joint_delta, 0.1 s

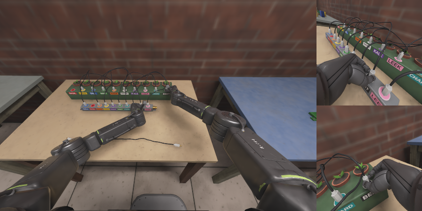R joints 64 11 -83 45 -1 -29 149, 769 -58 897, 59 61 -53, 74 -67 5, 1, tips 16 31 103, 14 50 105, 5 38 52, -9 36 47, -18 35 43. L joints 43 25 -67 82 -14 -66 153, 653 124 852, 74 -38 -56, -44 -90 2, 0, tips 15 -32 104, 13 -51 105, 6 -38 53, -8 -36 47, -18 -35 43. Torso joints 739. Base. Camera 130 1 1409, 68 0 -73, 1 -100 0

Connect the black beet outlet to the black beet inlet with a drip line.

R501496497492508503495499t500526486i504473485m500499501r500500500l500500500 L489491518493496505485499t502472485i506528485m500500500r500501500l501501500 T499 B500500500
